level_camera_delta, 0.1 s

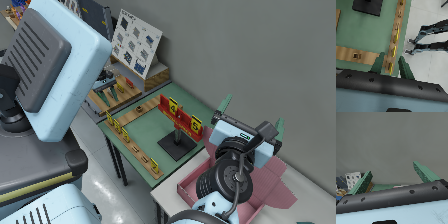R 194 363 346, 48 7 87, 86 13 -49, 110. L -270 773 802, 33 87 -37, -76 1 -65, 38. Base. Camera 974, 1 73 69, 100 -1 0

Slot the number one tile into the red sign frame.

R500500500 L466533522500500500500 B500500500
